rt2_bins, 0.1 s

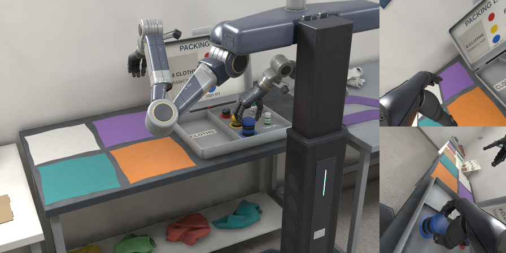R 223 44 93, 16 -1 -99, 18 98 1, 46, tips 15 16 124, 23 77 125, 6 77 125, -10 43 56, -22 41 51. L 329 401 293, 0 0 -100, -100 0 0, 96, tips 15 12 123, 21 -106 124, 4 -106 125, -13 -107 122, -28 -104 102. Base. Camera -1224 949 924, 81 -37 -45, -43 -90 -3

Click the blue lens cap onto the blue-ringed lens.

0 127 128 127 128 128 128 172 128 128 128 128 128 128 128 128 128 128 128 128 128 128 128 128 128 128 128 128 128 0 128 128 128 128 128 128 128 128 128 128 128 128 128 128 128 128 128 128
